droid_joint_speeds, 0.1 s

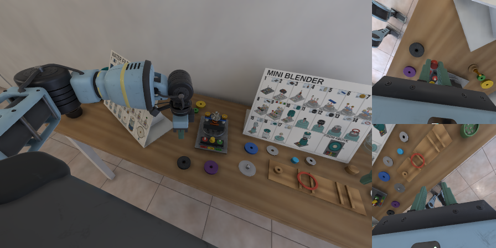R joints 124 65 -90 112 -86 93 77, 463 -336 215, 0 1 -100, -50 -87 -1, 38. L joints 111 38 -91 101 -96 86 -5, 508 176 116, -1 1 -100, 93 38 -1, 17. Torso joints 392. Base. Head 22 48. Camera 192 30 554, 62 25 -74, 37 -93 0

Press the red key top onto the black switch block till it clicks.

[0.01, 0.00, 0.01, 0.00, 0.01, 0.01, 0.00, 0.66, -0.02, -0.67, -0.03, -0.76, -0.01, -0.06, -0.34, 1.00, -0.004, 0.000, 0.000, 0.00, 0.00, 0.00]
